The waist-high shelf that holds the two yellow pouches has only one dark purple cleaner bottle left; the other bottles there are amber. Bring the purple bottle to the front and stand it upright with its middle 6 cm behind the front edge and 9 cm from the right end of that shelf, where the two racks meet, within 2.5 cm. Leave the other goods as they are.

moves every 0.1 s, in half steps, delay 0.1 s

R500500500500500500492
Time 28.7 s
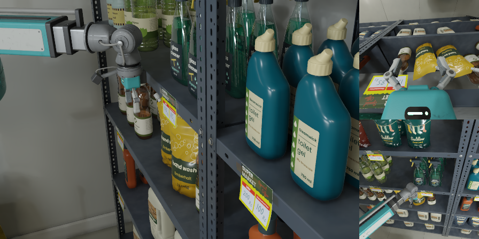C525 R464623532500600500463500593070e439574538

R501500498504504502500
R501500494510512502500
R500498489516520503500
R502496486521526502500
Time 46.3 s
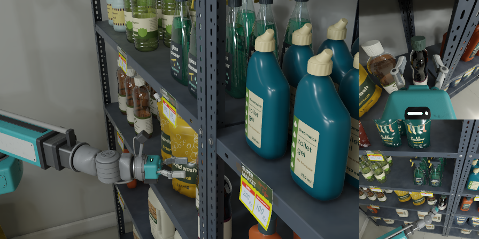C525 R494647491600499492492500400054e425648508

R435500500
R452500501
R476500500
hold
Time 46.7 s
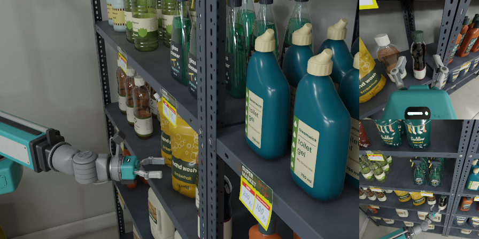C525 R483647491600499492492500400054e414648509

hold
R500500500
hold
hold
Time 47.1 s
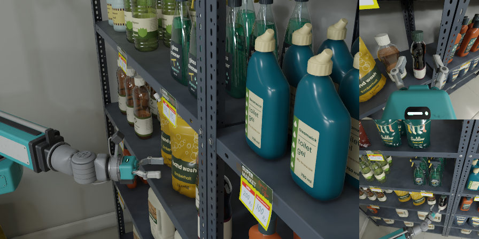C525 R483647491600499492492500400054e414648509

hold
hold
hold
hold
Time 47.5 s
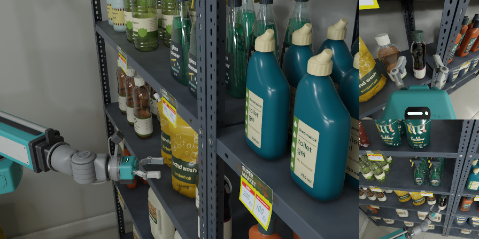C525 R483648491600499492492500400054e414648509

hold
hold
hold
hold
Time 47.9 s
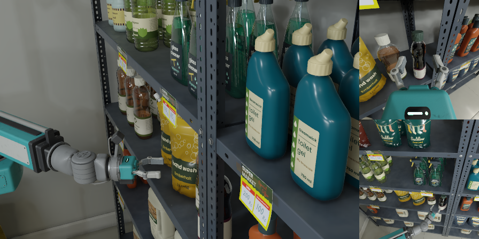C525 R483648491600499492492500400054e414648509

done
